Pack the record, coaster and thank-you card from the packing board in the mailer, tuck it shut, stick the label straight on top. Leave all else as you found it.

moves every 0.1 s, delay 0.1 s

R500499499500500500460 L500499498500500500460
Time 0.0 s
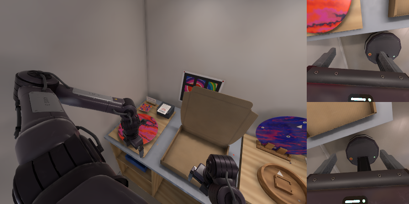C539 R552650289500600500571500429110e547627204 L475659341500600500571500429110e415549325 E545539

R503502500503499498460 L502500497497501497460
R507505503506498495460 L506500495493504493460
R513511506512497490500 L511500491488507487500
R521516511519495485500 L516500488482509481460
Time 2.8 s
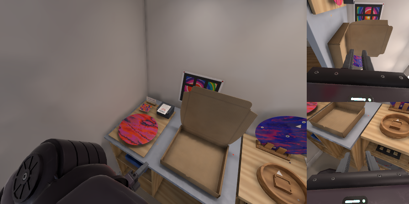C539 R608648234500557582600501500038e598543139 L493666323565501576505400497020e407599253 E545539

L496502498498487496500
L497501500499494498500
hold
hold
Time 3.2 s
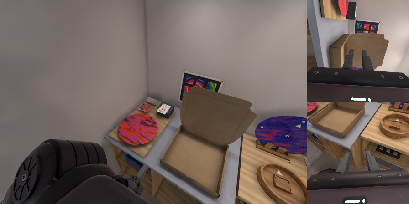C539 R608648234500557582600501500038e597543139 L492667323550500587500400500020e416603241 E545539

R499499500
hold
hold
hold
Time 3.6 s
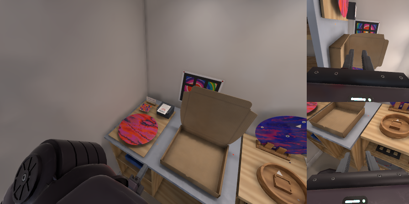C539 R608648234500557582600501500038e598543139 L492667322550500587500400500020e416603240 E545539

R498498500 L498500500
hold
hold
hold
E497501
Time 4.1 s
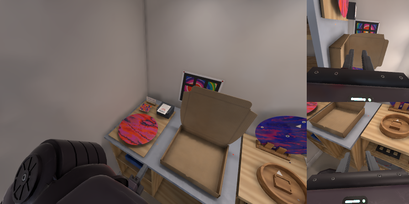C539 R608648234500557582600501500038e598542139 L492667322550500586500400500020e416603240 E545539

E479507
E450517
E421527
E407532
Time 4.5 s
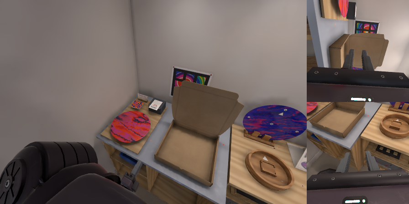C542 R606647247490557581599501512038e608541152 L480666321539500592500400500020e415602230 E538541

E414530
E441521
hold
hold
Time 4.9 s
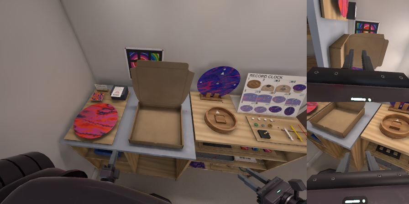C548 R593644283463557573590501544038e627539193 L450663310506500600500400500020e419599203 E519548

hold
hold
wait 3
B499505500
B497515499
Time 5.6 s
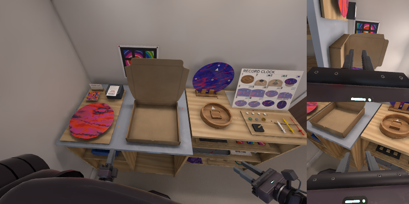C549 R592644285461557572588501547038e627539196 L448663309504500600500400500020e420599201 E517549

R497499500500500499500 B494527497
B491539496
B489548496
B488555495
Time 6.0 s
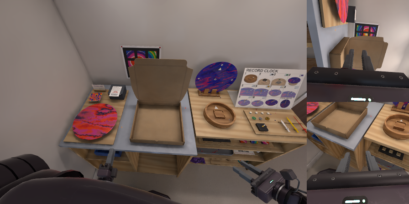C549 R590644285462557572588500547038e625539196 L446663309504500600500400500020e417599201 E517549

B487559495
B487561494
B487560494
B488556495
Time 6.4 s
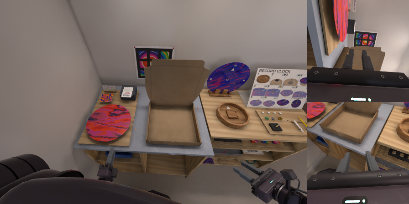C549 R592644285462558572588500547038e628539196 L448663309504500600500400500020e420599201 E517549

B489550496
B491542496
B493532497
B496521498
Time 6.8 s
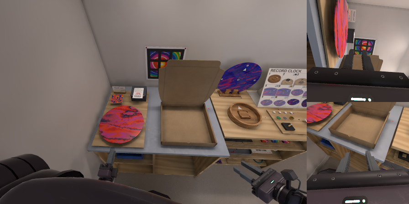C549 R593644285462558572588500547038e629539196 L449663309504500600499400500020e421599201 E517549

B498509499
hold
hold
hold
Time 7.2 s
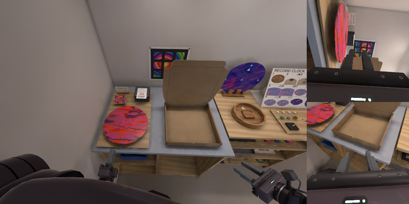C549 R593644285462558572589500547038e629539196 L449663309504500600500400500020e421599201 E517549

hold
hold
hold
hold
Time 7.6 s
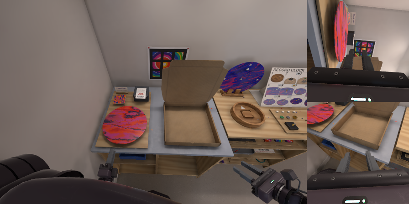C549 R592644285462557572588500547038e627539196 L448663309504500600500400500020e420599201 E517549

hold
L501508502
L501518505
R498499500 L502529508
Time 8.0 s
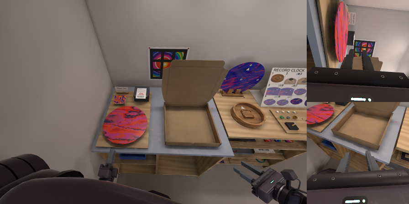C549 R592644285462557572588500547038e627539196 L448664309504500600500400500020e420600202 E517549

L504538512500500500500
L505535519
L503526524
L500516521
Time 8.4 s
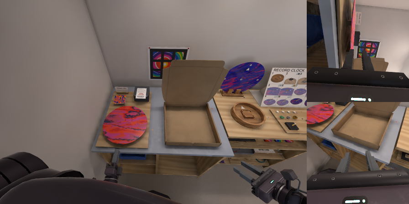C549 R592644285462558572588500547038e628539196 L451678315504500600500400500020e429610210 E517549

L500508515
L499503507
hold
hold
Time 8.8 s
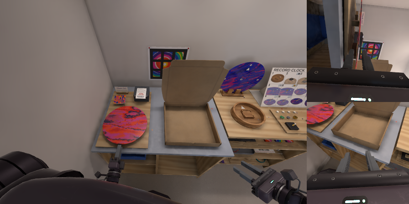C549 R592644285462558572588500547038e627539196 L451683322504500600500400500020e432615216 E517549

hold
L499500506
L500500514
L500500519
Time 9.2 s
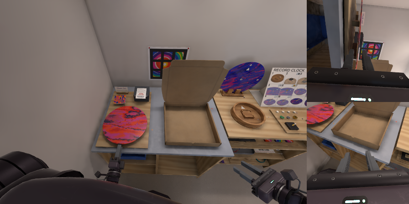C549 R592644285462557572588500547038e627539196 L451683323504500600500400500020e431615217 E517549

L499500520
L499499520
L500499520
L500500516
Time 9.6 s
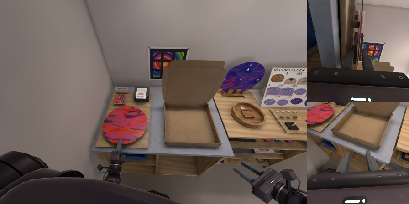C549 R592644285462558572588500547038e627539196 L451683332504500600500400500020e432617221 E517549

L499500511
L499499506
hold
hold
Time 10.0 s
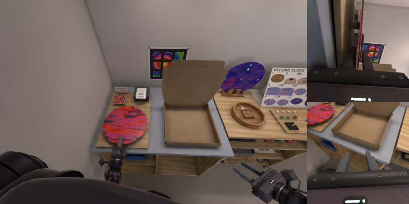C549 R592644285462558572588500547038e627539196 L451683337504500600500400500020e432619225 E517549

L499500499500500500480
hold
hold
hold
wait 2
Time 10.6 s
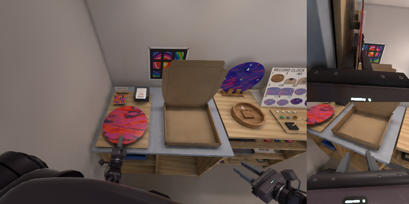C549 R592644285462558572588500547038e627539196 L451683337504500600500400500008e432619225 E517549

hold
L499500500500500500500
L499495500
L499486500e489496495
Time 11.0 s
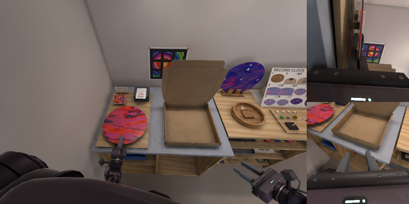C549 R592644285462558572588500547038e627539196 L451682337504501600500400501003e432619224 E517549

L501475500e484492492
L505467500501501500500
L519468502500505501500
L539475505498510502500
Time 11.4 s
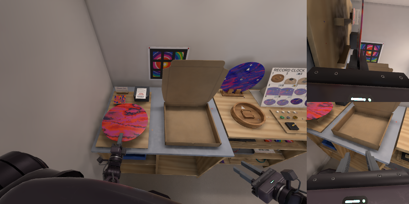C549 R592644285462557572588500547038e628539196 L454672338505502600501400502003e426615221 E517549

L555483507496514502500
L561488508495516502500
L563491507495516502500
L563491506496516502500e499508523
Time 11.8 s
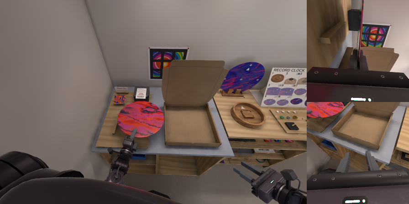C549 R592644285462557572588500547038e627539196 L478665341526511596506401509003e421615224 E517549

L563490506496516502500e502509526
L562491506495516502500e507510527
L562491506495516502500e511510529
L563490506495516502500e515511531
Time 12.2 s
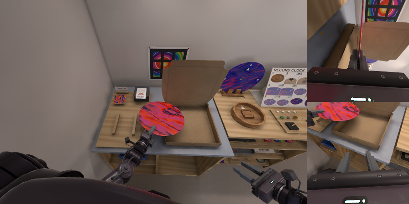C549 R592644285462558572588500547038e627539196 L507662344548520586513402516003e422618234 E517549

L562490506494516502500e519510533
L561490505495516502500e523509535
L554498506496513501500e526507533
L540511507497509500500
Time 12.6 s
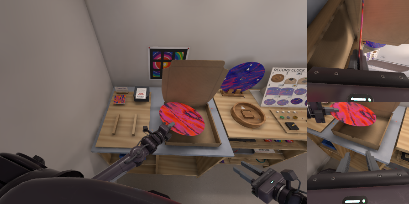C549 R592644285462558572588500547038e627538196 L534658346566529570521404520003e430623248 E517549

L525518507498505500500
L511518505
L503512503
hold
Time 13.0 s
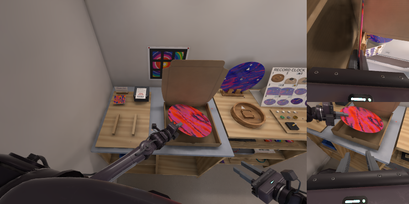C549 R592644285462558572588500547038e627538196 L544666349570532564524405521003e438624257 E517549

hold
hold
L498500499501500499500
L499500500
L501503502
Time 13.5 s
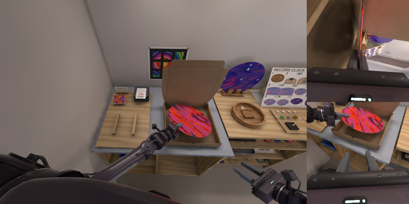C549 R592644285462558572588500547038e627538196 L544667350570531564523405521003e440624257 E517549

L504506504
L505508505
L505508505
L504508504
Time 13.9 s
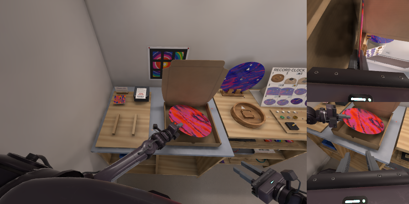C549 R592644285462558572588500547038e627538196 L546670351570531564523405521003e442624259 E517549

L503507504
hold
L499501500
hold
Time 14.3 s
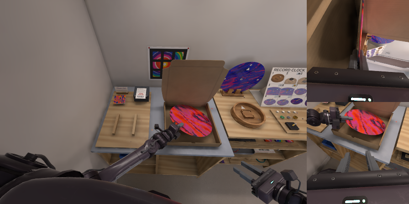C549 R592644285462557572588500547038e627538196 L548672353570530565522405520003e446624261 E517549

hold
L499500499499500501540
L499500499499500501540
L499500499499500501540
L499500499499500501540
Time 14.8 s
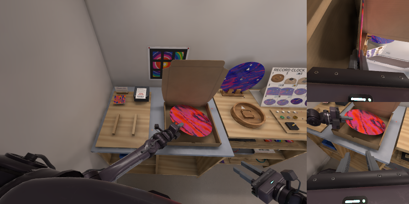C549 R592644285462558572588500547038e627538196 L548673353570530565522405521010e446624261 E517549

L499499500500500500540
L499499500500500500500
hold
hold
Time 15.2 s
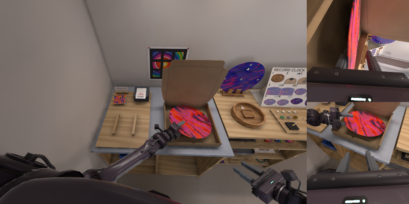C549 R592644285462557572588500547038e627538196 L548673353570531564523405521045e446624261 E517549

hold
hold
L498499499498500502500
L498501499494500506500
L499502499492500509500
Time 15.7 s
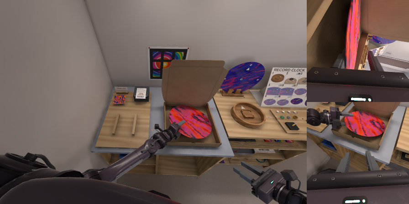C549 R592644285462558572588500547038e627538196 L548673353570533564524405522050e446624261 E517549

L499502498491500511500
L498503498490500511500
L497507497489500511500e504498510
L495511496489500511500
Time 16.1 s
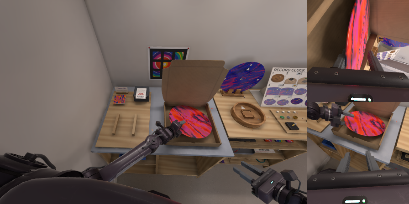C549 R592644285462557572588500547038e627538196 L548674353563551558538414535050e446624263 E517549

L494513496490500511500
L492515493490500511500
L490515490491500510500
L488514489492500508500
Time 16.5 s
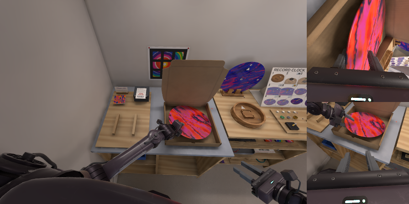C549 R592644285462558572588500547038e627538196 L545680351553570549551428547050e449623266 E517549

L486511487494500506500
L486504487495500506500
L487495489495500506500
L490481492495500505500
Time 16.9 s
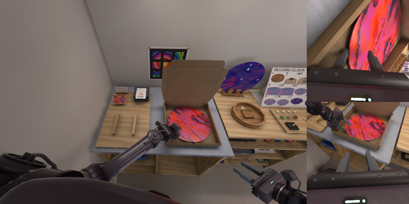C549 R592644285462557572588500547038e627538196 L540685346544580541559440554050e448623265 E517549

L492469493497500503500e497500498
L494459494499500501500e497501496
L494454495e500501494
L494459495
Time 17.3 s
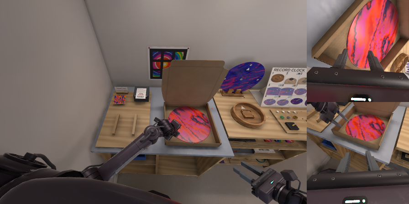C549 R592644285462557572588500547038e627538196 L537673343540584537562445557050e446624263 E517549

L496471496
L498484498
hold
hold
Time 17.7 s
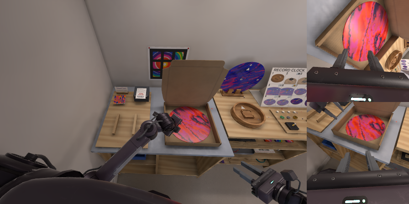C549 R592644285462557572588500547038e627538196 L535660341540584537561445557050e447624260 E517549

hold
hold
B501501496
B504504486
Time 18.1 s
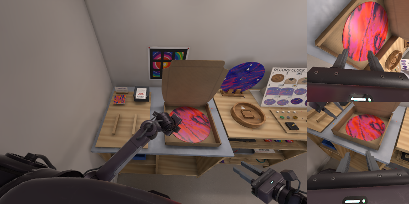C549 R592644285462557572588500547038e627538196 L535660341540584537562445557050e447624260 E517549

B509509472
B513514457
B517518445
B520520437
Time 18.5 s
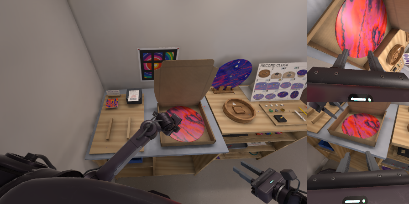C549 R591644285462557572588500547038e628539198 L535660342540584537562445557050e447624258 E517549

B522521432
B522522430
B522522431
B520520435
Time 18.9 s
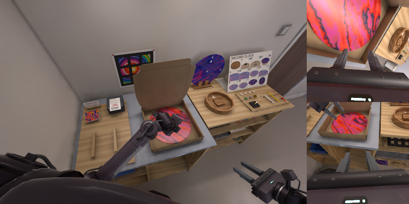C549 R592644285462558572588500547038e629539198 L536660341540584537562445557050e447624257 E517549

B517517443
B514514454
B510510468
B506506482
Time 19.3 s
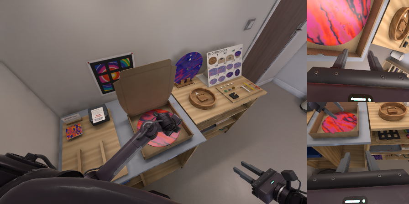C549 R592644284462558572588500547038e628538196 L536660341540584537562445557050e447624259 E517549

hold
hold
hold
hold
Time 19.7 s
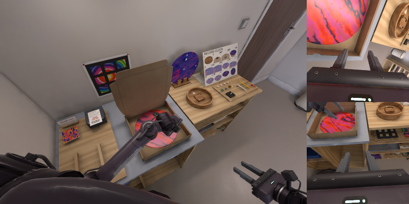C549 R592644284462557572588500547038e627538196 L535660341540584537562445557050e447624260 E517549

hold
hold
L490499499499498501540
L479499498499495501540
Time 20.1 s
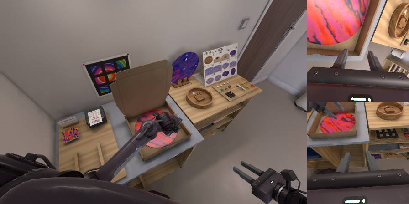C549 R592644285462558572588500547038e627538196 L534660341539584537561446558050e447624259 E517549

L466499496498490502540
L453500496496486504540
L442500496495484505540
L437500495495483505540
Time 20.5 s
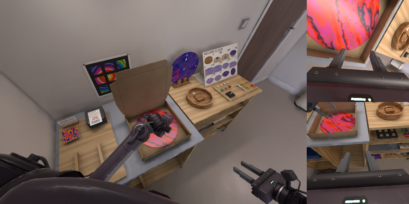C549 R592644285462557572588500547038e627538196 L518660340530587539553451569068e441625255 E517549

L435500495495482505533
L434499495495481506500
L434499494495481506500
L434500494495481506500
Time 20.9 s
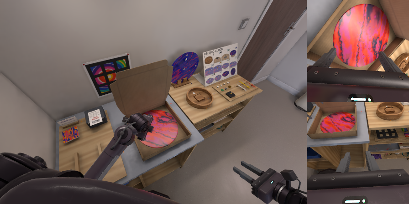C549 R592644285462557572588500547038e627539196 L490660338512592538535461585109e434623244 E517549

L434500494495482506500
L434499494495482506500
L434499493494481505500
L434500493494481505500e503499492
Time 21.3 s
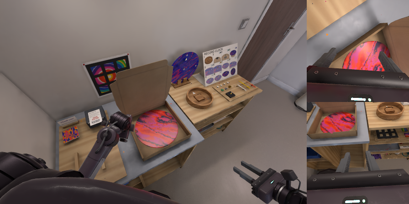C549 R592644285462557572588500547038e627539196 L461660335494595531513470594109e430622236 E517549

L435500493495482506500e502500496
L435500494495482505500e501500500
L436501496495483503500e507502505
L437502498495485501500
